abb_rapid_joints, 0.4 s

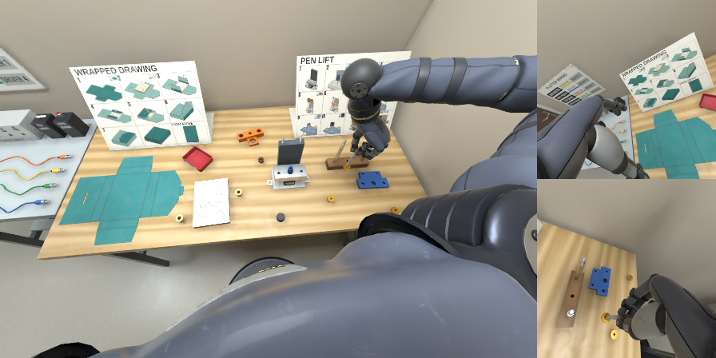R joints 107 76 -117 127 -93 108 2, 338 -390 203, 11 10 -99, -65 -74 -15, 0, tips 15 37 125, 21 50 123, 4 51 121, -10 40 66, -21 39 60. L joints 92 66 -53 107 78 -98 36, 507 341 459, 0 0 -100, -100 0 0, 96, tips 15 12 123, 23 -106 124, 6 -106 125, -10 -40 66, -21 -39 59. Torso joints 750. Base. Head -21 61. Camera 110 -25 643, 46 -18 -87, -36 -93 0
T_ROB_R: MoveAbsJ [106.9,76.3,-116.8,127.0,-93.2,108.1,1.6], vmax, fine, tool0;
T_ROB_R: g_MoveTo 0.0;
T_ROB_R: Set_thumb [15.2,36.8,125.0];
T_ROB_R: Set_index [20.9,49.5,122.5];
T_ROB_R: Set_middle [4.4,50.8,121.2];
T_ROB_R: Set_ring [-9.7,40.2,66.1];
T_ROB_R: Set_little [-21.4,39.1,59.6];
T_ROB_L: MoveAbsJ [91.8,66.2,-53.2,107.1,78.2,-97.7,35.7], vmax, fine, tool0;
T_ROB_L: g_MoveTo 96.0;
T_ROB_L: Set_thumb [15.1,12.3,123.0];
T_ROB_L: Set_index [23.2,-105.5,124.3];
T_ROB_L: Set_middle [5.9,-106.2,125.3];
T_ROB_L: Set_ring [-10.0,-40.2,66.1];
T_ROB_L: Set_little [-21.4,-39.1,59.4];
Set_torso [749.5];
Set_base [0.0,0.0,0.0];
Set_head [-21.3,60.6];

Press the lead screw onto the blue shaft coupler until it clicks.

T_ROB_R: MoveAbsJ [109.3,56.9,-113.8,130.8,-83.0,106.3,9.1], vmax, fine, tool0;
T_ROB_R: Set_thumb [15.3,49.3,119.8];
T_ROB_R: Set_index [20.6,46.8,121.4];
T_ROB_R: Set_middle [4.5,47.2,119.9];
T_ROB_R: Set_ring [-9.8,40.4,66.0];
T_ROB_R: Set_little [-20.8,39.1,59.8];
T_ROB_L: MoveAbsJ [92.2,66.0,-53.2,106.9,78.3,-98.0,35.7], vmax, fine, tool0;
T_ROB_L: Set_thumb [15.1,12.0,123.1];
T_ROB_L: Set_index [22.6,-105.7,124.2];
T_ROB_L: Set_middle [5.5,-106.2,125.3];
T_ROB_L: Set_ring [-10.1,-39.9,66.5];
T_ROB_L: Set_little [-20.9,-39.1,60.1];
Set_torso [747.1];
Set_head [-21.2,60.6];
